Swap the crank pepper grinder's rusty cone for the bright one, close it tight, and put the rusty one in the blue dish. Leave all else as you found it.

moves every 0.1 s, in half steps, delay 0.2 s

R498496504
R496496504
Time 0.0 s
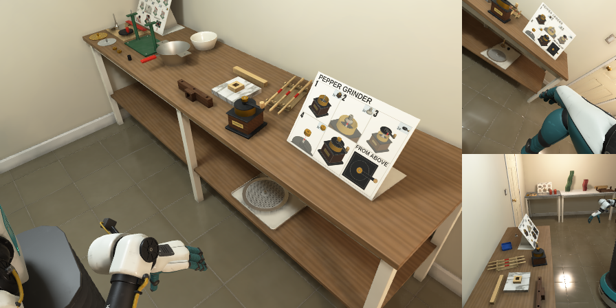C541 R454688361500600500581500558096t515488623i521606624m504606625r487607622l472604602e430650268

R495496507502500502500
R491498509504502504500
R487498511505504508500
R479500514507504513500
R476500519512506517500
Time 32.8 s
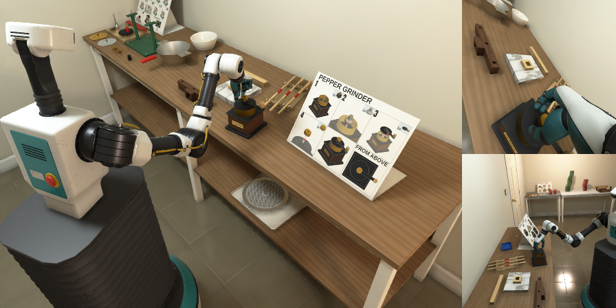C541 R494690561500600500529500596034t515522625i524571625m506573626r490540566l478539560e450689488

R504496498
hold
hold
hold
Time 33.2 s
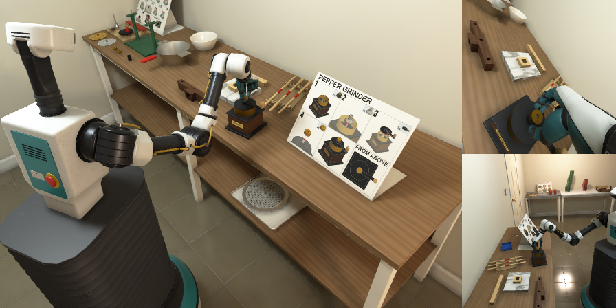C541 R500690560500600500529500596033t515522624i524571625m506571625r490540566l478539560e453687487

hold
R473498507
R453498515
R476496523
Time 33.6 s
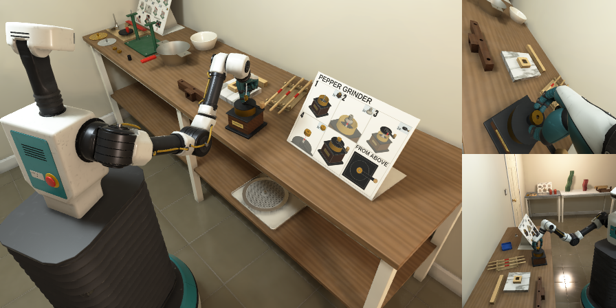C541 R500690560500600500529500596033t515522624i524571625m506571625r490540566l478539560e453687487

R524494518
R558496496
R562498474
R538498460t496506499
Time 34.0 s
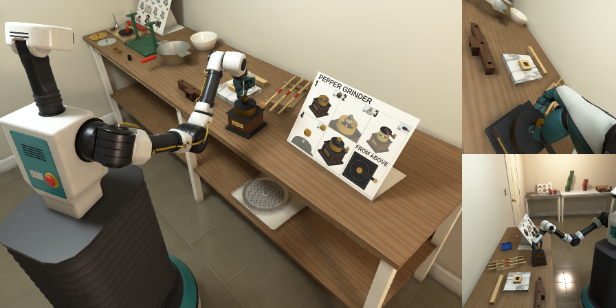C541 R498690564500600500528500596036t517520625i524571625m506571625r490540566l478539560e451686490

R500498460t498505499
R459496474t499501500
R435494496
R434496523
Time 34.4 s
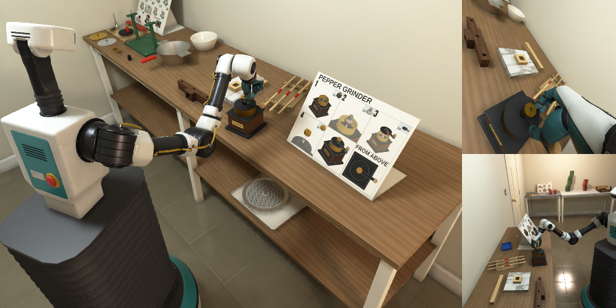C541 R504690557500600500529500596033t515523624i524571625m506571625r490540566l478539560e457686485

R453496535i499493499
R498496518
R536496496i500500499
R539498488i500501500
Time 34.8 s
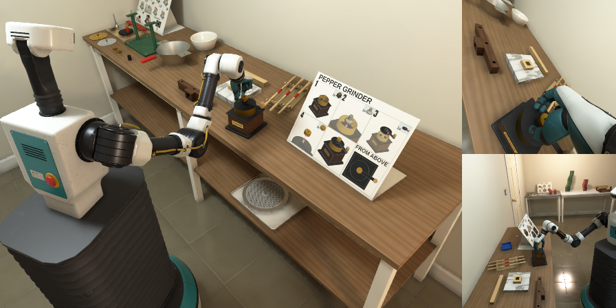C541 R494690561500600500529500596034t515522624i524571625m506571626r490540566l478539560e450689488

hold
hold
hold
hold
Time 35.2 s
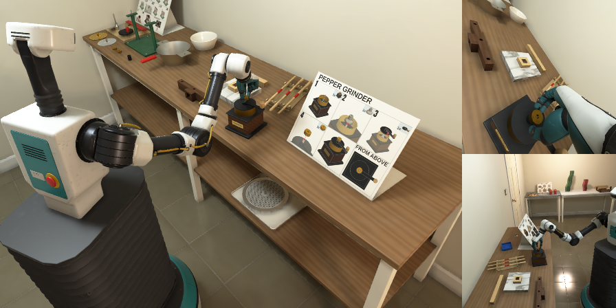C541 R500690560500600500529500596034t515522625i523571625m506571626r490540566l478539560e453687487

hold
R472498505
R455498515
R478496522
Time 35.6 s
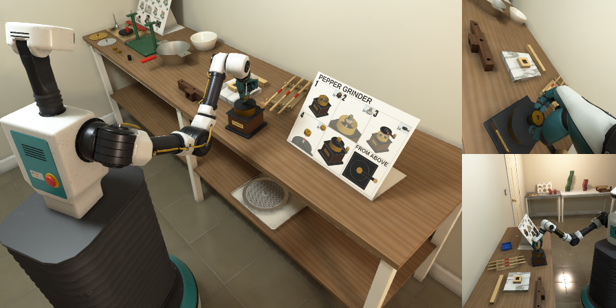C541 R500690560500600500529500596034t515522625i523571625m506571626r490540566l478539560e453687487

R524496518
R556496496
R562498474
R538496460t497506499
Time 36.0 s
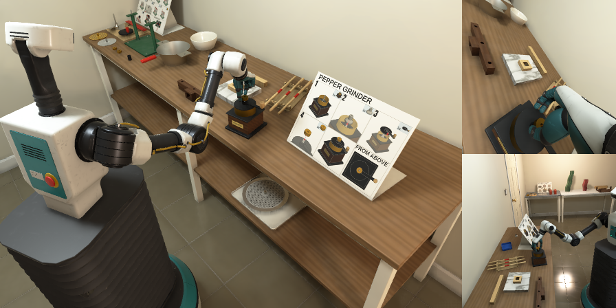C541 R497690564500600500529500596034t515522625i523571625m506571626r490540566l478539560e451686490

R500498460t499505499
R457496476t500501500
R435494496
R436496523
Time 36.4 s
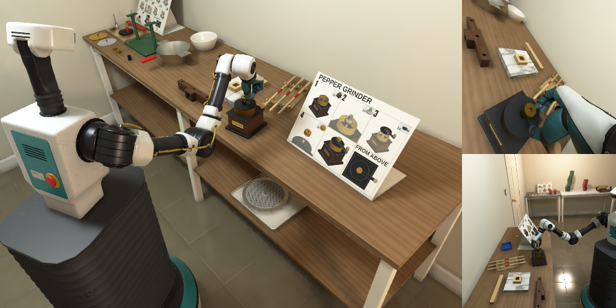C541 R504690557500600500529500596033t515523624i523572625m506571626r490540566l478539560e457686485

R455498535i500493499
R498496518i500498500m500494498
R536496496m500499499
R539496488
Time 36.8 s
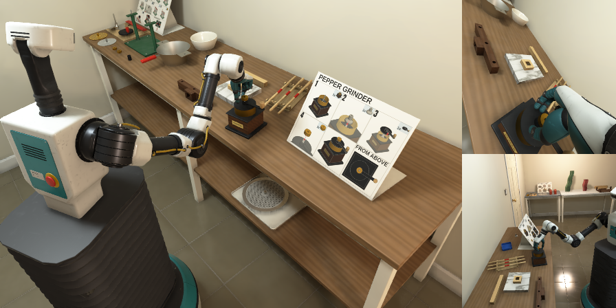C541 R494690561500600500529500596033t515522624i524571625m506571626r490540566l478539560e450689488

hold
hold
R494496499
R496496498
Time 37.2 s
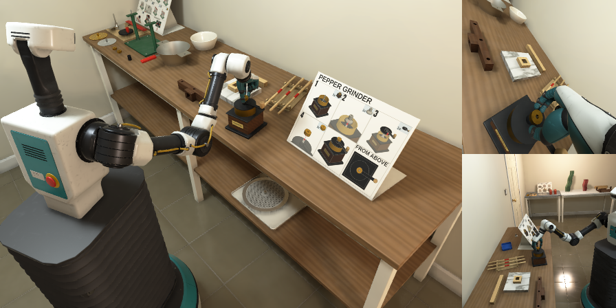C541 R500690560500600500529500596033t515522625i524571625m506571625r490540566l478539560e453687487

Rt500505500i500495500m500496501
hold
Rt500505500i500495500m500495500
R498496498500498500500t500505500i500495500m500494500
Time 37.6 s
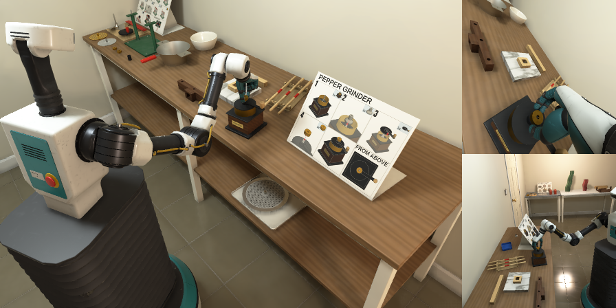C541 R500690560500600500529500596029t515525625i524568626m506569626r490540566l478539560e453687487

Rt500500499i500494500m500494500
R498498498500498500500t500505499i500498499m500498499
R498498498500496500500t501512497i499496498m500496497r500500498l500500498
R498498498500490500500t502519495i499494498m500494497r500500497l501500497
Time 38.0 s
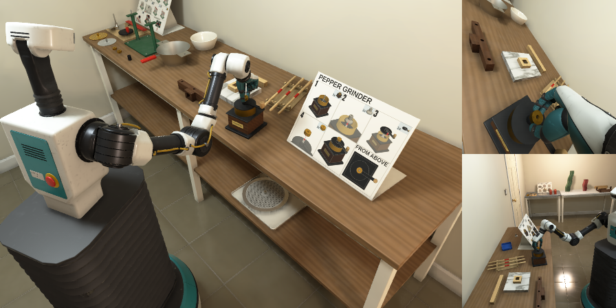C541 R500690560500600500528500596023t515525625i524564626m506565626r490540566l478539560e454687487

R496496498500468500500t502519495i499493498m500493497r500500497
R496496500500436498500i499492498m500492497r500500497l501501497
R498496500500412500500m499491497r500500497
R498496498500402500500r500500497l500500498
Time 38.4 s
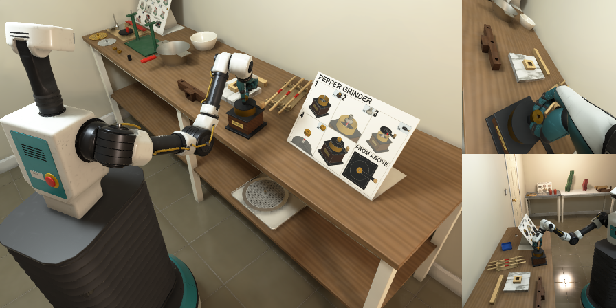C541 R500690560500600500512500599021t515529624i524564625m507565625r490540563l479539557e455686486

R498496498502412502500r500500497l500500498
R496496500502430502500
R498496500502446500500m500492497r500501497l500501498
R498496500500452498500
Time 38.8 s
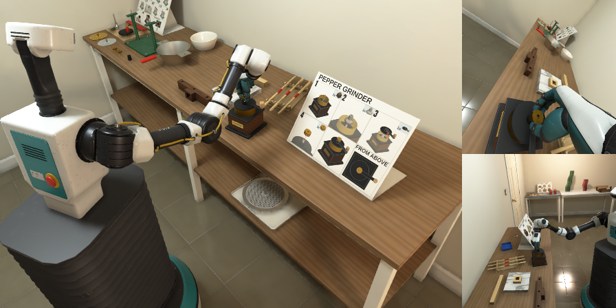C541 R500690560500600500457501590021t515528624i524564625m506565625r490540560l479540554e463674488

R496496498500460500500
Rt500517495r499501499l500501499
hold
R496496498500500498500
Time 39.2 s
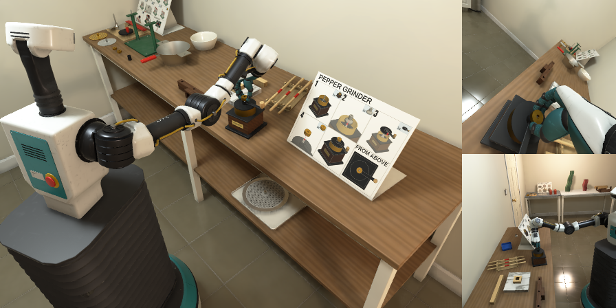C541 R500690560500600500428500570021t516528624i524564625m506565625r490541557l479541552e464658492

Rr500502499
hold
hold
R496492498
R496490498
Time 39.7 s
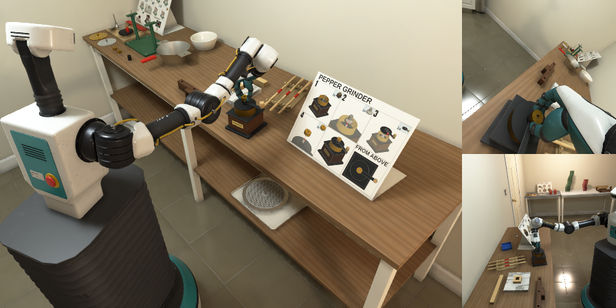C541 R500690560500600500426500568021t516528624i524564625m506565625r490543556l478541551e464656493

R496490498
hold
hold
R496486498
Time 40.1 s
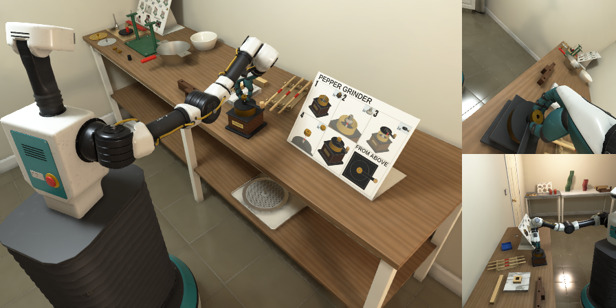C541 R500689560500600500426500568021t516528624i524564625m506565625r490543556l478541551e464656493

R496478498
R496474498
R494474499
R494470497
R492464499
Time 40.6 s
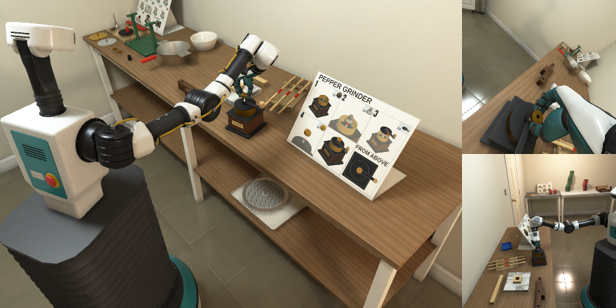C541 R500687560500600500426500568021t515528624i524564625m506565625r490543556l478541551e464654493

R482462504500508500500
R473466509500516500500
R465476512500526500500
R463486516500532500500
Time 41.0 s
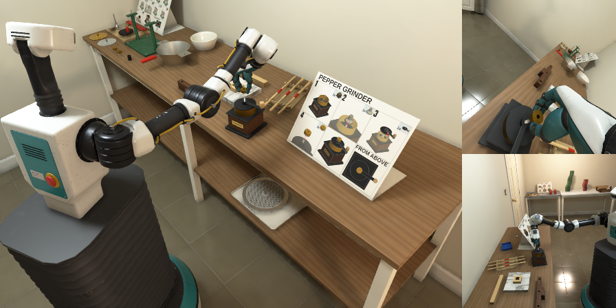C541 R499681561500600500428500569021t515528624i524564625m506565625r490543556l478541551e463652494

R461496516500536500500
R461496516502538500500
R461496516500538500500
R462496518500538500500
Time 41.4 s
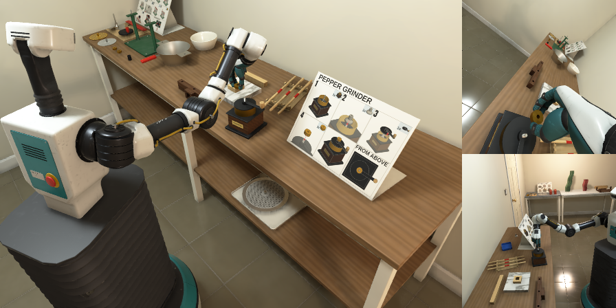C541 R492678564500600500444500583021t515528624i524564625m506565625r490543556l478541551e460664494

R462496518500538500500
R462498518500538500500
R464496518500538500500
R464496518500538500500
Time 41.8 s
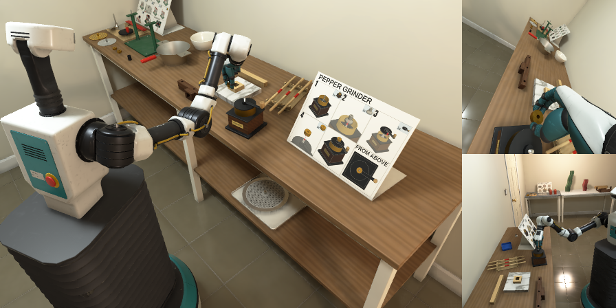C541 R485678568500600500468500595021t515528624i524564625m506565625r490543556l478541551e454673495

R463496516500538500500
R462496518500538498500
R462496518500536498500
R462496518500536500500
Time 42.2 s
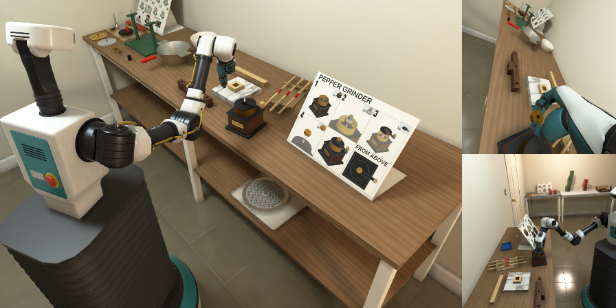C541 R478678572500600500495500600021t515528624i524564625m506565625r490543556l478541551e444678498

R464500518500538500500
R464506518498538498500
R465512516498538498500
R467518515500534500500
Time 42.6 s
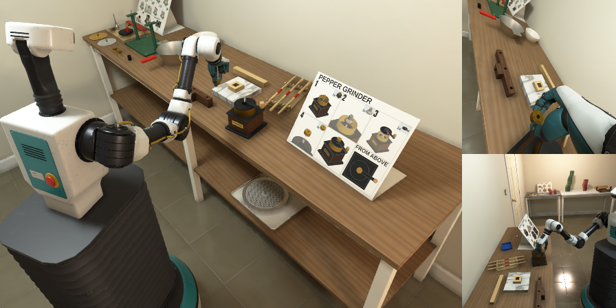C541 R471678575500600501522499598021t515528624i524564625m506565625r490543556l478541551e433680502

R473530513500524500500
R475546511500512500500
R482570506
R490588503
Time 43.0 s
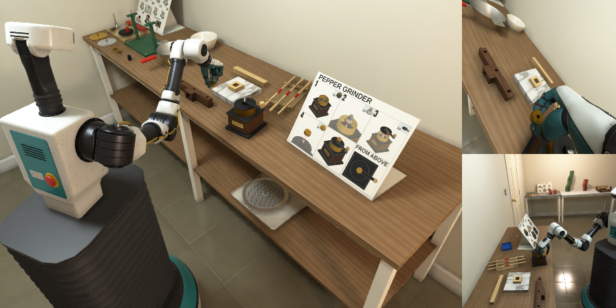C541 R465683579500600500544500590021t515528624i524564625m506565625r490543556l478541551e423682503

R496600500
R498604498
R498600498
R498590498
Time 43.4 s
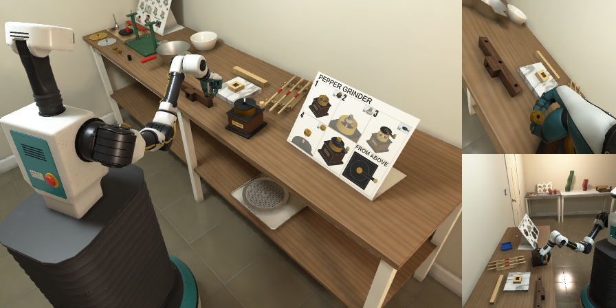C541 R463697580500600500545500589021t515528624i524564625m506565625r490543556l478541551e419691499

R498570498
R498550498
R498530498
R498516498
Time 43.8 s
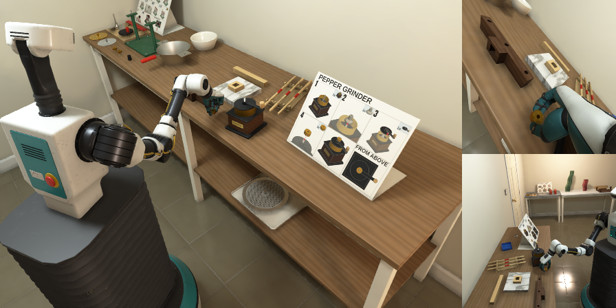C541 R463719580500600500545500589021t515528624i524564625m506565625r490543556l478541551e417698493

R498508498i498491497
hold
hold
hold
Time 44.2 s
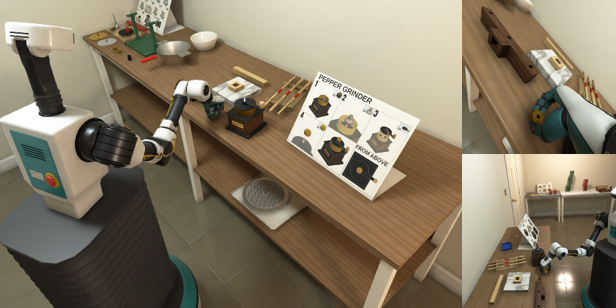C541 R463724580500600500545500589021t515528624i524564625m506565625r490543556l478541551e416700491

Rt500509498i499496499m500496499
R498494500t501500500i501500500m500499500
R498492500t500498500i500502500m500502500
R498488498t500496500i500504500m500504500
R498470498t500493500i499508500m500508500r500499502l500499502
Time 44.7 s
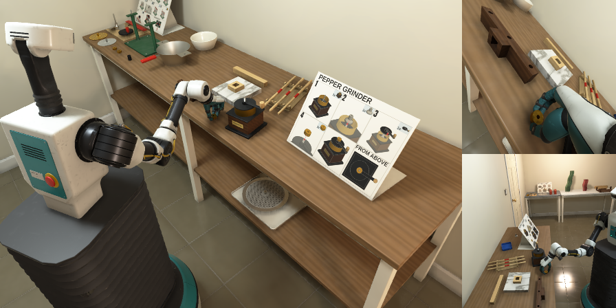C541 R463724580500600500545500589022t515527625i524564625m506565626r490543556l478541551e416700491

R496448498t500494500i500507500r500496504l500499504
R496428500t500497500i500504500m500503500r500499505l500499503
R498416500r500499503l501499505
R498412500r500501504
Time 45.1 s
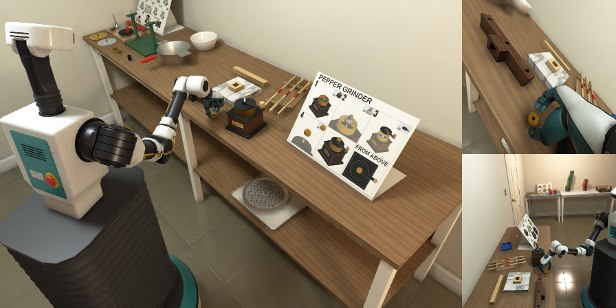C541 R463719580500600500545500589036t515521625i523572625m506573626r490541558l478541553e417699493

R498410498l501499503
R498410498r500500503l500500502
R500408498
R513406491r500500502
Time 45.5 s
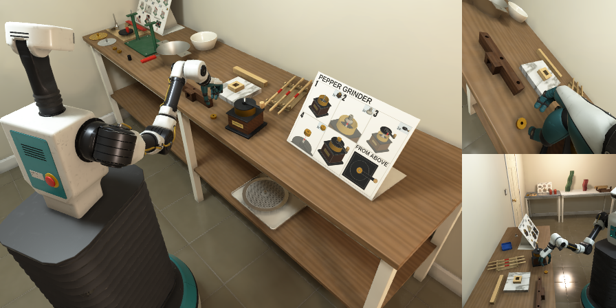C541 R463700580500600500545500589038t515520625i524573625m506573626r490541563l479539558e418692498

R532410481r500499501
R557430466r500499501
R576456456
R587480449
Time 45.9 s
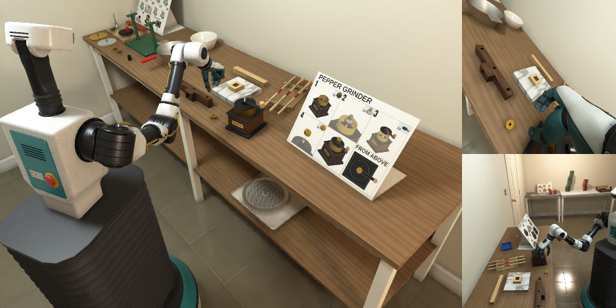C541 R467683577500600500545500589037t515520625i524573625m506573626r490540566l478539559e423683502

R589490449
R589496449
R584498451
R568502459
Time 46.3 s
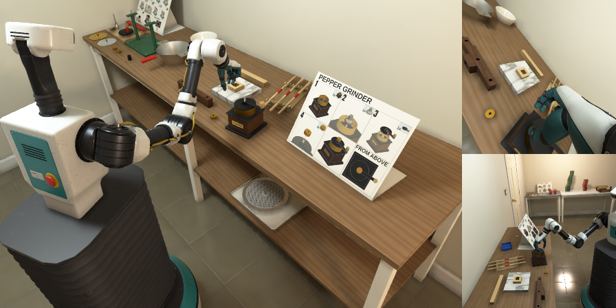C541 R485679568500600500545500589038t515520625i524573625m506573626r490540566l478539559e438682499

R551504469
R526502483
R509498493
hold
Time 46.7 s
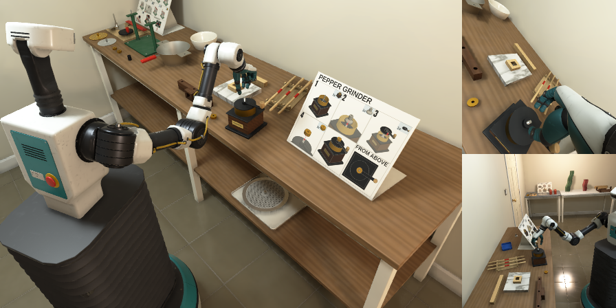C541 R498680561500600500545500589037t515520625i524573625m506573626r490540566l478539559e450682492

hold
R496514498
R498532498
R498546498
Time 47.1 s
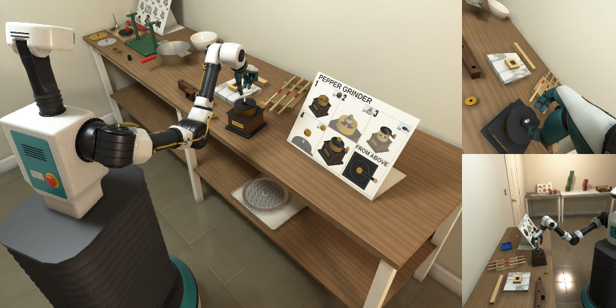C541 R500680560500600500545500589038t515520625i524573625m506573626r490540566l478539559e451682492

R498546498
R498540500
R498532498
R498522498
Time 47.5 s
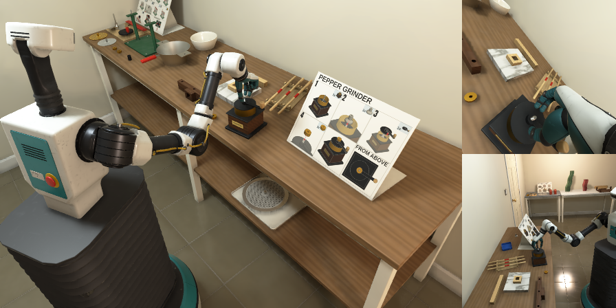C541 R500690560500600500545500589037t515520625i524573625m506573626r490540566l478539559e450688489

R496514498
hold
hold
Rt500506500i500495500m500494500
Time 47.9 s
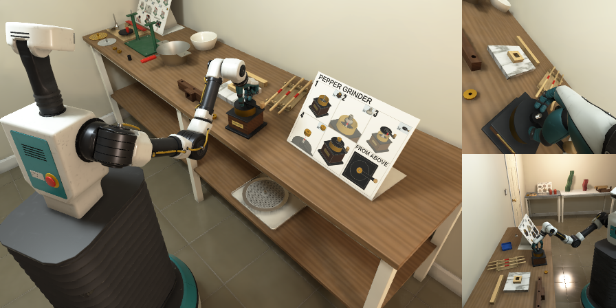C541 R500694560500600500545500589037t515520625i524573625m506573626r490540566l478539559e450691487

hold
Ri500495500m500494500
Rt501506500i500495500m500494500
Rt501506500i500495500m500494500
Rt500506500i500495500m500494500
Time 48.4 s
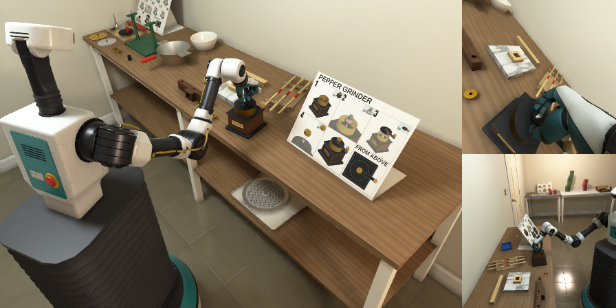C541 R500694560500600500545500589028t514524625i524568625m506567626r490540566l478539559e450691487

Rt500507500i500495500
Rt500507499i500500499m500500499
R498502498t500503499i500498499m500498499
Rt501510497i499494499m500494498r500500499l501500499
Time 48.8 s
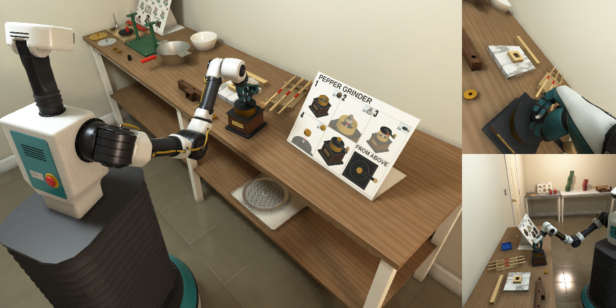C541 R500694560500600500545500589018t515529625i524563626m506561626r490540566l478539559e450691487

Rt502517494i498490497m500489496r500500497l501500497
Rt502523492i498488496m500488495
R496498498r500500497l501500497
R496480498r500500497
R496460498r500500497l500500498
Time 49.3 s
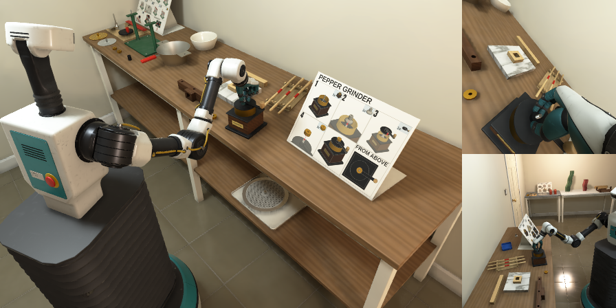C541 R500695560500600500545500589014t515531624i524562625m507560625r490540563l479540557e450691487

R498442498r500500497l500500498
R498438496
R499438492r500501497l500501498
R506442481
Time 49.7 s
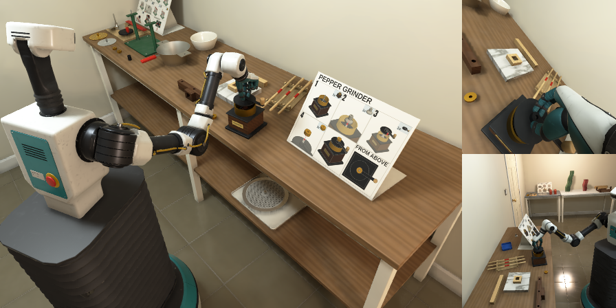C541 R500687560500600500545500589014t515531624i524561625m507560626r490540559l479540554e450688489

R523456451
R542476421500502498500r499501499l500501499
R552490402
R552498400
